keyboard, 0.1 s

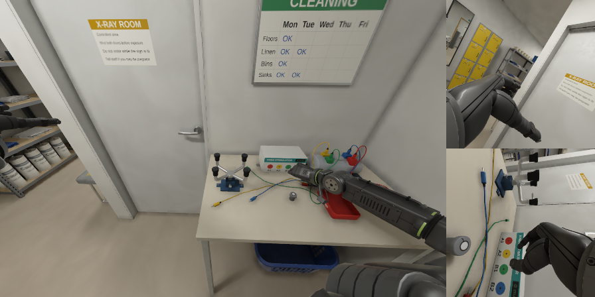R 336 482 514, 22 70 68, -87 -18 46, 13, tips 13 21 104, 13 57 105, 5 37 63, -8 34 55, -18 33 50. L -401 111 293, 2 18 98, 97 23 -6, 81, tips 13 10 103, 18 -89 104, 3 -89 105, -11 -90 102, -24 -88 86. Base. Head -28 33. Camera 605, 0 55 84, 100 0 0

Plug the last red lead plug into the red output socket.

R> d11 r4 w3 i2 e1 j7
